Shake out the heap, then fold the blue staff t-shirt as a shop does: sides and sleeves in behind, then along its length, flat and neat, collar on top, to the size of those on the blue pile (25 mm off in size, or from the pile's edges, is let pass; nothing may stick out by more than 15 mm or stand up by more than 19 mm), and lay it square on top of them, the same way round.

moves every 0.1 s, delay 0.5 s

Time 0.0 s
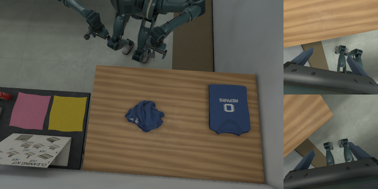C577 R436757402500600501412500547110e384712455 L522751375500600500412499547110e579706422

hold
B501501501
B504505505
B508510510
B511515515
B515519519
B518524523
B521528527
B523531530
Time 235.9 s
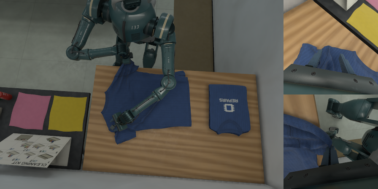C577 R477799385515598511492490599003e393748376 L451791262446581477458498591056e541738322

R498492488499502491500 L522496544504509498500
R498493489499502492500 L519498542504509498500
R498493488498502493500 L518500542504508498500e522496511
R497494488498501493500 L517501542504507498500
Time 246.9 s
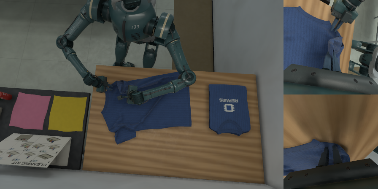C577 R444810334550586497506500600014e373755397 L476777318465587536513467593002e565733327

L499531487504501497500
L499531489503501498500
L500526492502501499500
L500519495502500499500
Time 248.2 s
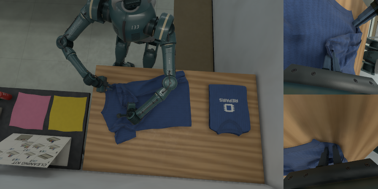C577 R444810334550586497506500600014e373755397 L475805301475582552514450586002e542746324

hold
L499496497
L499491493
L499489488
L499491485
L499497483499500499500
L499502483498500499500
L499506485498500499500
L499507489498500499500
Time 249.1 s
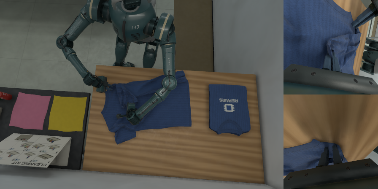C577 R444810334550586497506500600014e373755397 L475803300475582551514450586002e541745324

L500505494
hold
hold
hold
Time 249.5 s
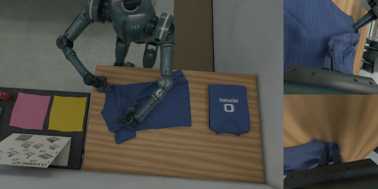C577 R444810334550586497506500600014e373755397 L474801294475583551513451586002e534743323

hold
L499508499498500500500
L499514498496500500500e503501500
L500510498
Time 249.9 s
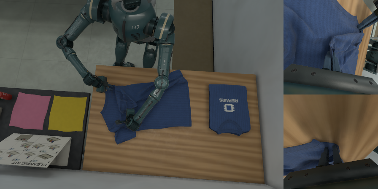C577 R444810334550586497506500600013e373755397 L474803290476584549513453587002e529743324

L500502498499499500500
L500501499
hold
hold
hold
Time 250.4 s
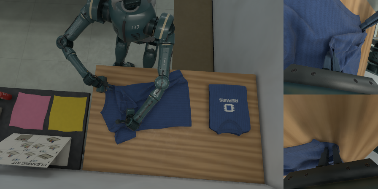C577 R444810334550586497506500600013e373755397 L474805290476585547513455588002e530744324

hold
L500502499
hold
hold
L500501500
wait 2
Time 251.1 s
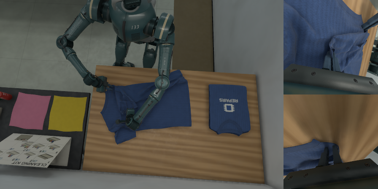C577 R444810334550586497506500600013e373755397 L474806289476586546512456589002e530744324

hold
L500501499500500500514
hold
hold
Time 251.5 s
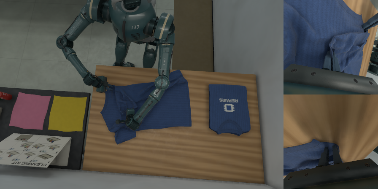C577 R444810334550586497506500600013e373755397 L474806289476586546512456589002e530744324

hold
hold
hold
hold
hold
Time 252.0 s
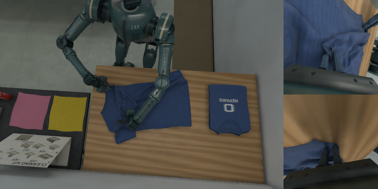C577 R444810334550586497506500600013e373755397 L474807289476586546512456589016e530744324

L501495494497500500500
L503489488493499500500
L505483485489498501500
L507478488488498502500
L511476498490498502500
L515477510493499502500
L517479519495499502500
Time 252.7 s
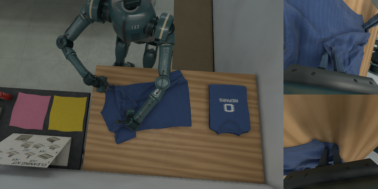C577 R444810334550586497506500600013e373755397 L474805287476587543512459590016e531743323

L517481524496499503500e544489509
L515488526497500503500e538491510
L514494526497500502500
L512498525
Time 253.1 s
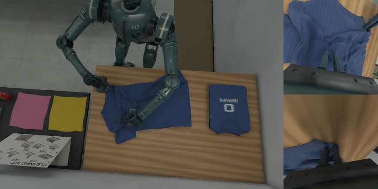C577 R444810334550586497506500600013e373755397 L477797284473592529510473596016e544738322

L512500525499500502500
L512502526
L512503527500500502500
L510505527500500502500
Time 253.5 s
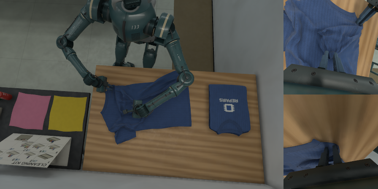C577 R444810334550586497506500600013e373755397 L486789295469593521510481598016e562733326

L510506529500500502500
L510508529
L510511530499500501500e518500514
L509514531499500502500e517498514
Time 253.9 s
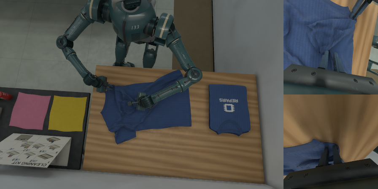C577 R444810334550586497506500600013e373756397 L491789307467592519510483598016e574733331

L507516531500500502500
L505515526
L504513519500500501500
L502507510
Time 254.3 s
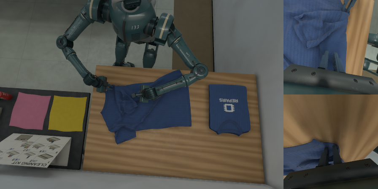C577 R444810334550586497506500600013e373756397 L496793319464592518510484598016e583734337

hold
hold
hold
hold
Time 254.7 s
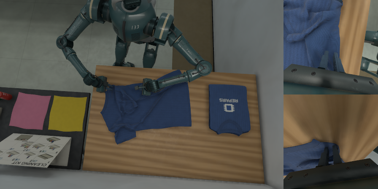C577 R444810334550586497506500600013e373756397 L499799331462591517510485598016e590734342

L500505500
L499510501
L499516502
L499519502
L499516502
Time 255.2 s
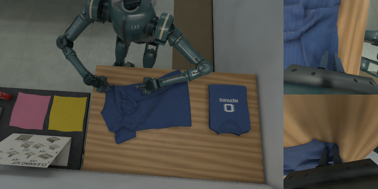C577 R444810334550586497506500600013e373755397 L499800333462591517510485598016e591735343

L499511501
L499506501
hold
R500504500500500500500
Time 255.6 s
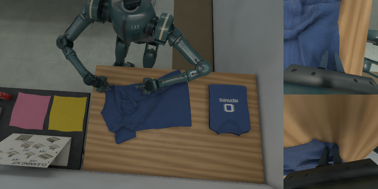C577 R444810334550586497506500600013e373755397 L499805334462591517510485598016e590736343

hold
R500504501
R500504504 L500504503
R501504509 L501504506
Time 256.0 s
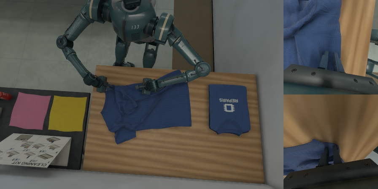C577 R444810334550586497506500600013e373755397 L498808334462591517510486599016e589738343

R501504515 L502504511
R500504519 L503504514
R500504521 L503504515
R500504522 L503504515
R500504522 L504503515
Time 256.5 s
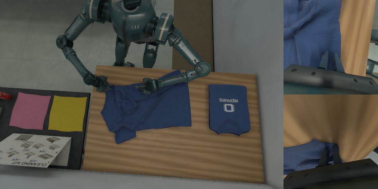C577 R444810335550586496506500600013e373756397 L498808334461591516510486599017e590738343

R501504522 L504503515
R501504521 L503503515
R500504521 L503503514
R500504518 L503503512
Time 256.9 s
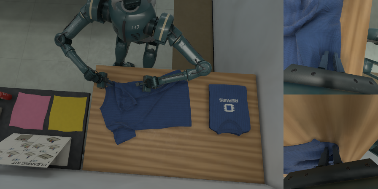C577 R444810342551586496507500600013e370756402 L499808338461591516510487599017e591738344

R500504513 L502503509
R500504508
R500504504 L501503503
hold
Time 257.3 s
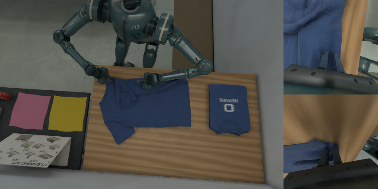C577 R445809351551586496507501600013e367756407 L500808345461591516510486599017e593738346

hold
hold
hold
hold
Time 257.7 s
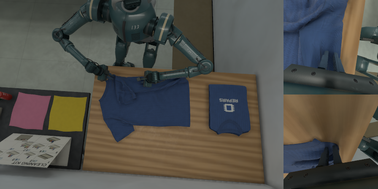C577 R445809355551586496507500600013e365755410 L501808347461591516510486599017e594738347

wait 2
R497504501
R494504501
R490504501
R487504500
R486504500
R486504500
R488504499
R490504499
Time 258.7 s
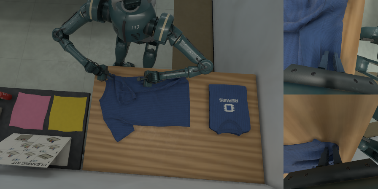C577 R444809355551586497506500600013e365755411 L501808347461591517510486599017e594738347

hold
hold
hold
hold
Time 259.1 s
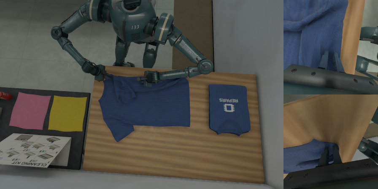C577 R440809355551586497506500600013e363754414 L501808347461591517510486599017e594738347

R493504501
R488504501
R490504501
hold
hold
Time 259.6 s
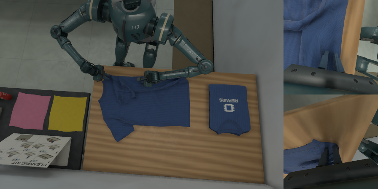C577 R438809355551586497506500600013e363754414 L501808347461591517510486599017e594738347

hold
hold
R493494501 L502493501501500499521
R489483500 L503482500
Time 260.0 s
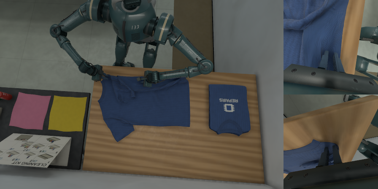C577 R435809355551586497506500600013e362753416 L501808347461591517510486599017e594738347

R489474498e494484502 L501472497500498500500
R491474497500500501500 L500469495499496500500
R493480493 L497473487498493501500
R497487489500500501500 L494479479497490501500
R499490484500500502500 L490482470496488501500
R499492480 L486484463496488501500e489495487
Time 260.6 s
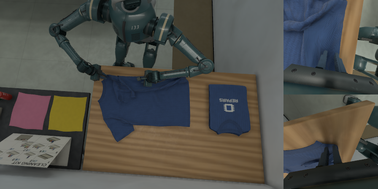C577 R432806355550586497507500600014e361751417 L501805347462591517510486598028e595737348

R499493477500500501500 L484486456496488501500e484495483
R498494476500500502500 L482488452496488501500
R498495474 L481489449496488502500
R498496474500500502500 L481490448496488502500
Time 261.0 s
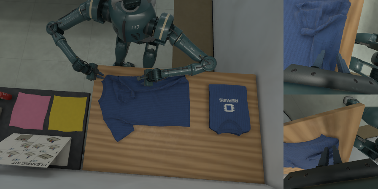C577 R429798353549587497507500600014e360747416 L501794343460591512502488599038e596733348

R498497474 L481493449496488501500
R498498475500500502500 L482495450496488501500
R498499476 L483498454496489502500e477500485
R499500478500501502500 L485500457496489502500e479498487
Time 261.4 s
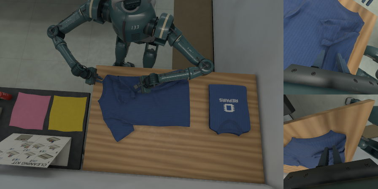C577 R429794343547588497507500600014e363746408 L493787324458591497482494598038e590731342

R500502479 L485502459497490503500
R500503479500500501500 L485504460497491504500
R500504479500500502500 L485507460497491504500
R502505479 L485509460497491504500
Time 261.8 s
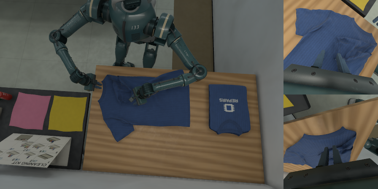C577 R428793331545589498506500600014e368745399 L485783301458589485465499594038e579732334

R503507479500500502500 L485511460497491503500
R503508479 L486513460498491503500
R503509479 L486516460498491504500
R503510479499500502500 L486518461497491504500e467509493
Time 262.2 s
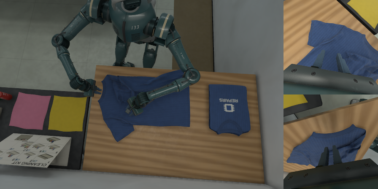C577 R427793322543590498507499600014e373745391 L478783283457587474451501587038e570733329

R504511478 L485520461497491504500
R504511479500500502500 L486521462497491503500
R503510484 L489520469498492503500
R502508488 L491514478498494502500
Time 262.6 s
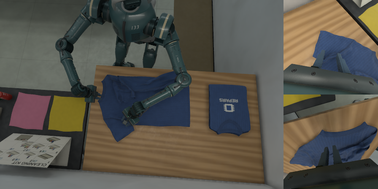C577 R428795314541591498507499600014e380744384 L472787268457584467441502581038e558737325

R501504494 L496508489
R501501498
hold
hold
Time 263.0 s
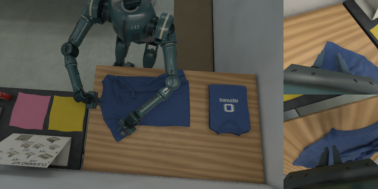C577 R430801303538592498507499600014e390745377 L465796248457580457429500571038e542742323

R500500500 L500501500
hold
R500502500 L500502500
R500504500 L500505499
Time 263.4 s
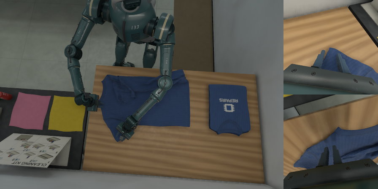C577 R430803300538592498507499600014e394745374 L462799242458578454426500567038e534744323

R500507500 L500509498
R500510499 L500513498
R501513499 L501515497
R501513499 L501516497
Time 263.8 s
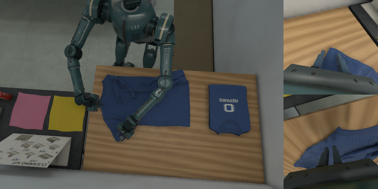C577 R430803300538592498507500600014e394745374 L462799242458578453426500567038e535744323

R500512500 L500514498
R499509500 L501511498
R500505500 L501507499
hold
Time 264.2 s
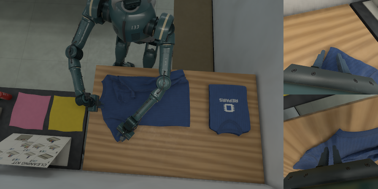C577 R430806300538592498507500600014e395746374 L462804241458578454426500567038e533746324

hold
L500507500501500499462
L499507501
L498507503
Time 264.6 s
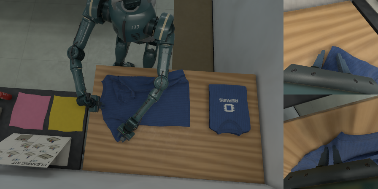C577 R430810300538592498507500600014e397748374 L462808240458578453426500567038e529749325

L498507503
L500507502
L501507502
L502507501
hold
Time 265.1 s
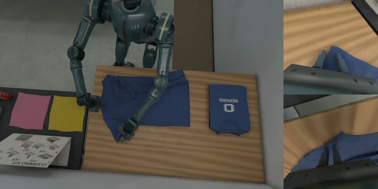C577 R430810300538592497507500600014e397748374 L462808241457577454426499567029e529749325

hold
L501500501501501498500
L500491502501502498500
L499479503500503498500
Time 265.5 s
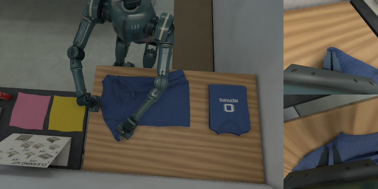C577 R430810300538592497507500600014e397748374 L460808242457577453426499567003e529749325

R500503500 L498470504500505498500e512480495
L499468507500507497500e512480494
L500468509500508496500
L501469513499508495500
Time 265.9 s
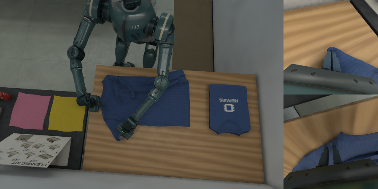C577 R430810300538592498507500600014e397748374 L461807242458578454427500568003e529749325

L500470516499509495500
L500472518500509495500
L500474520500509495500
L501476522500510495500
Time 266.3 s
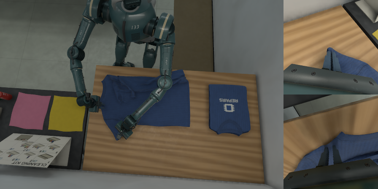C577 R430810299538592498507500600014e397748374 L460796244457579457431502573003e534742323

L501477524500512494500
L501478526499513494500e512484500
L501480528499513494500
L501484530500513494500
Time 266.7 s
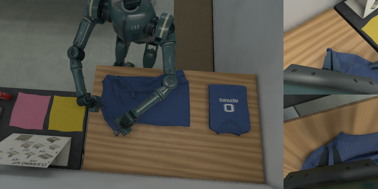C577 R430810299538592498507500600014e397748374 L460783251458582461441508581003e540736322

L501488531500513494500
L501492532499513494500
L502497532498512494500
L501499533498512494500
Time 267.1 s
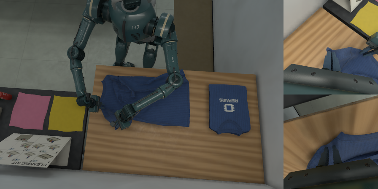C577 R430810299538592498507500600014e397748374 L461772263459585468459514590003e546729322

L501499534498512495500e508492502
L502500534498512495500
L502500534498512495500
L502502533498512495500
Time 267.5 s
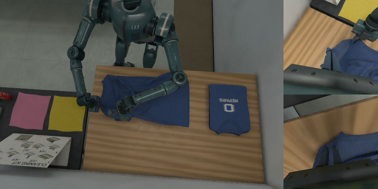C577 R430810299538592498507500600014e397748374 L462767277461589474479519596003e551726322

L501503532497511495500
L501508531497510496500
L502513530497509496500
L502518530497509495500
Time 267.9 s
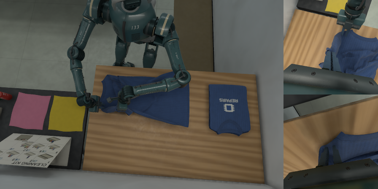C577 R430810299538592498506500600014e397748374 L463767292464591477497523597003e555723323

L501520529497509495500
L501521526496509496500
L502522524496509497500
L501523523496509498500e498505500
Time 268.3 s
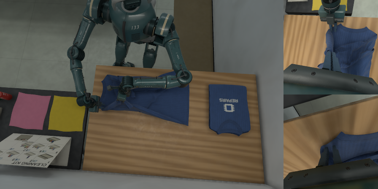C577 R430810299538592498506500600014e397748374 L464769306467592479515528595003e557723324

L501526521495509498500
L501527518495508498500
L501529517495508498500
L501529514495507499500
